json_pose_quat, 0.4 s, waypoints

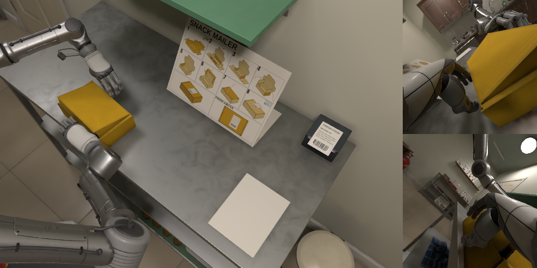R 471 7 900, 22 62 -75, -7 78 62, 54, tips 13 16 134, 25 86 135, 7 86 135, -13 84 131. L 682 61 903, -5 -30 -95, 14 94 -31, 54, tips 13 -16 134, 26 -86 135, 6 -86 135, -11 -86 132. Base. Camera 277 -711 1872, 41 33 -85, 62 -78 0
{"right": {"position": [0.471, 0.007, 0.900], "rotation": [0.117, 0.006, 0.936, 0.333], "gripper": 0.054, "thumb": [0.013, 0.016, 0.134], "index": [0.025, 0.086, 0.135], "middle": [0.007, 0.086, 0.135], "ring": [-0.013, 0.084, 0.131]}, "left": {"position": [0.682, 0.061, 0.903], "rotation": [0.012, -0.071, -0.985, 0.155], "gripper": 0.054, "thumb": [0.013, -0.016, 0.134], "index": [0.026, -0.086, 0.135], "middle": [0.006, -0.086, 0.135], "ring": [-0.011, -0.086, 0.132]}, "base": [0.000, 0.000, 0.000]}

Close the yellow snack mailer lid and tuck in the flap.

{"right": {"position": [0.448, -0.042, 0.926], "rotation": [0.116, 0.008, 0.936, 0.333], "ring": [-0.012, 0.086, 0.131]}, "left": {"position": [0.662, 0.052, 0.977], "rotation": [0.006, -0.063, -0.994, 0.087], "index": [0.025, -0.086, 0.135]}}
